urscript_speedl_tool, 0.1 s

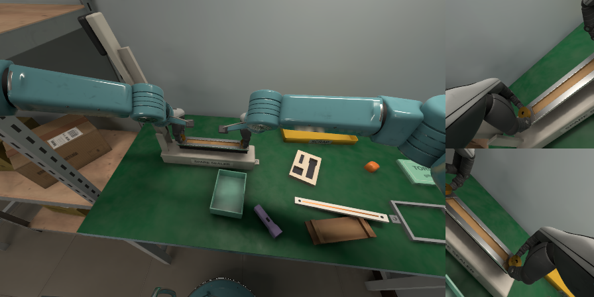R 74 404 389, 0 100 0, 3 0 100, 10, tips 16 29 124, 16 64 125, 7 43 71. L -142 403 411, 0 100 -1, -3 -1 -100, 10, tips 15 -29 124, 15 -64 125, 6 -43 72. Base. Camera 513, 0 75 66, 100 0 0

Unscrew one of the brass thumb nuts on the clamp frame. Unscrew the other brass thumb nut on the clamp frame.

speedl(in_tool([0.000, 0.000, 0.000, -0.01, -0.06, -1.82]), a=5) # right
rq_move(255) # right
set_thumb([0.000, 0.000, 0.000]) # right
set_index([0.000, 0.000, 0.000]) # right
set_middle([0.000, 0.000, -0.010]) # right
speedl(in_tool([-0.004, 0.001, -0.006, 0.01, -0.06, -1.78]), a=5) # left
rq_move(255) # left
set_thumb([0.000, 0.000, 0.000]) # left
set_index([0.000, 0.000, 0.000]) # left
set_middle([0.000, 0.000, -0.009]) # left
set_base([0.000, 0.000, 0.00])
